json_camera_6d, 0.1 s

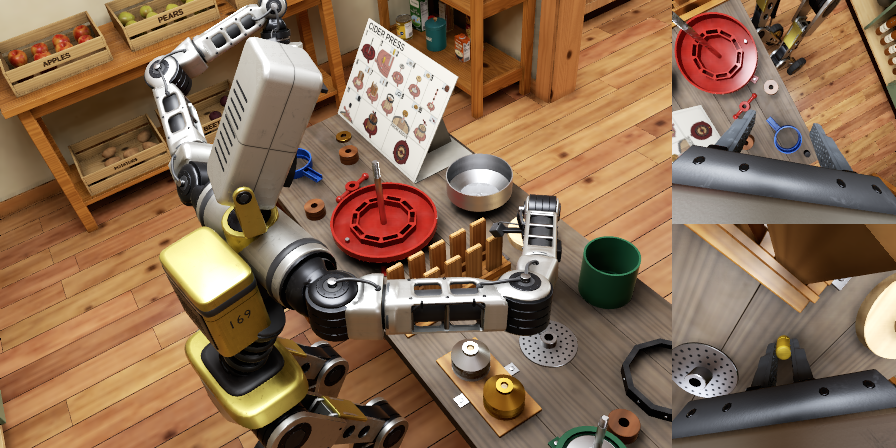R 429 121 1388, 15 70 69, 20 -71 68, 18. L -127 -307 1539, 8 90 42, -97 -3 25, 76. Base. Camera 1139, -16 -71 -69
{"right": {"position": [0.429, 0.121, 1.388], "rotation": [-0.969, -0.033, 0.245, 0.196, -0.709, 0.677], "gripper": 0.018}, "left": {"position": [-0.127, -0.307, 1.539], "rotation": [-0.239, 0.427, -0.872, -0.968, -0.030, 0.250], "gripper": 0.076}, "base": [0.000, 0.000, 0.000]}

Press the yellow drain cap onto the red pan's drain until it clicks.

{"right": {"position": [0.430, 0.121, 1.387], "rotation": [-0.969, -0.033, 0.246, 0.196, -0.710, 0.676], "gripper": 0.000}, "left": {"position": [-0.127, -0.307, 1.539], "rotation": [-0.238, 0.427, -0.872, -0.968, -0.030, 0.250], "gripper": 0.076}, "base": [0.000, 0.000, 0.000]}
